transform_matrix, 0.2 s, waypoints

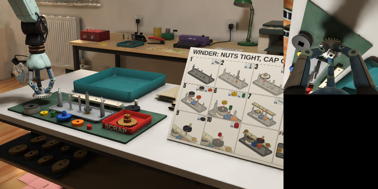R 491 203 65, 0 0 -100, 100 0 0, 20, tips 0 -16 146, 15 9 146, -17 10 146. Base. Camera -369 -826 460, 80 52 -31, 54 -84 -1
matrix: 0.003 1.000 0.002 0.491 1.000 -0.003 0.003 0.203 0.003 0.002 -1.000 0.065; gripper: 0.020; thumb: 0.000 -0.016 0.146; index: 0.015 0.009 0.146; middle: -0.017 0.010 0.146
base: 0.000 0.000 0.000

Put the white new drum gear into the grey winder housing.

matrix: 0.004 1.000 -0.001 0.491 1.000 -0.004 0.002 0.177 0.002 -0.001 -1.000 0.102; gripper: 0.005; thumb: 0.000 -0.009 0.143; index: 0.007 0.004 0.142; middle: -0.009 0.004 0.142
